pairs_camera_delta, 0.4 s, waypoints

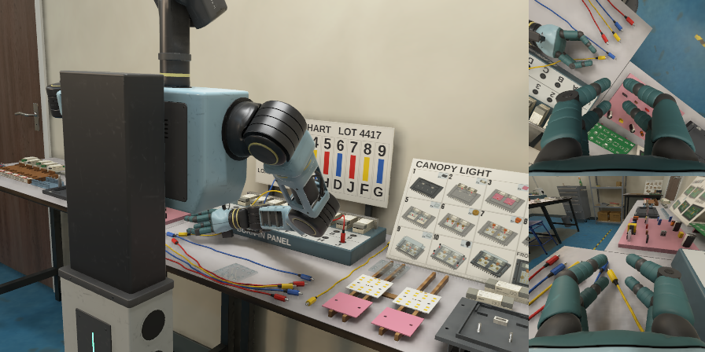R -213 140 1450, -91 11 39, 36 -19 91, 24, tips 19 -20 131, 19 20 131, -19 20 131, -19 -20 131. L -292 -60 1474, -4 100 0, -100 -4 0, 15, tips 19 16 131, 19 -16 131, -19 -16 131, -19 16 131. Base. Camera 504, 3 -98 -22

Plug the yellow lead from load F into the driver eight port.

R: position x=-8 y=+22 z=+8 rotation rx=+0.0 ry=+0.1 rz=+0.0 grip=-3 thumb thumb_x=+0 thumb_y=+3 thumb_z=+0 index index_x=+0 index_y=-3 index_z=+0 middle middle_x=+0 middle_y=-2 middle_z=+0 ring ring_x=+0 ring_y=+3 ring_z=+0 | L: position x=+0 y=+0 z=+0 grip=+1 thumb thumb_x=+0 thumb_y=+0 thumb_z=+0 index index_x=+0 index_y=+0 index_z=+0 middle middle_x=+0 middle_y=+0 middle_z=+0 ring ring_x=+0 ring_y=+0 ring_z=+0 | base forward=+0 left=+0 turn_left=+0.0
